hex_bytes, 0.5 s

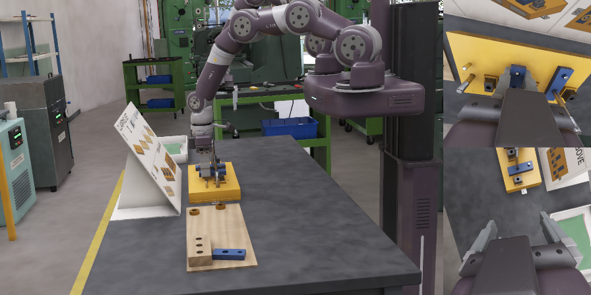R -22 303 1824, -6 87 -48, -100 -6 0, 94. L -78 449 1522, 0 100 0, -6 0 100, 30. Base. Camera 506, -1 24 97, 100 6 0

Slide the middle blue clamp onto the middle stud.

800800800800800800009802803882800800800C55800800800
